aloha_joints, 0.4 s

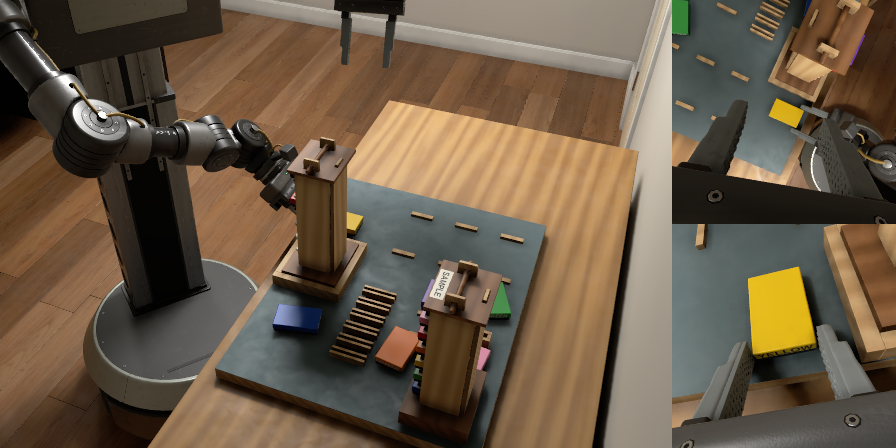R joints 61 -12 -116 83 -6 -59 -78, 457 227 859, 62 51 -60, 64 -77 0, 52. L joints 129 54 -111 121 -66 13 -57, 509 286 1203, 33 -26 -91, -62 -79 0, 57. Torso joints 815. Base. Camera 1441 -274 1756, -67 36 -64, 48 88 0
[2.259, 0.939, -1.935, 2.117, -1.144, 0.223, -0.995, 0.52, 1.073, -0.205, -2.027, 1.448, -0.113, -1.033, -1.365, 0.47, 0.815, 0.000, 0.000, 0.000]

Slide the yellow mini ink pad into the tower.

[2.259, 0.939, -1.935, 2.117, -1.144, 0.223, -0.995, 0.52, 1.076, -0.200, -2.012, 1.461, -0.129, -1.040, -1.365, 0.37, 0.815, 0.000, 0.000, 0.000]
